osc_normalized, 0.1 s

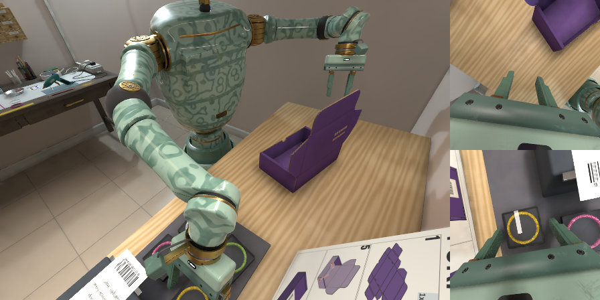R 678 -462 21, 11 -43 -90, -97 -24 0, 96. L 520 247 149, 19 -22 -96, -79 -62 -1, 45. Base. Camera 830 -464 475, -64 44 -63, 61 79 -7

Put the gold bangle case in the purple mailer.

[0.001, 0.001, -0.004, 0.002, 0.007, 0.000, -0.19, 0.000, 0.000, 0.000, 0.000, 0.000, 0.000, 0.17, 0.000, 0.000, 0.000]
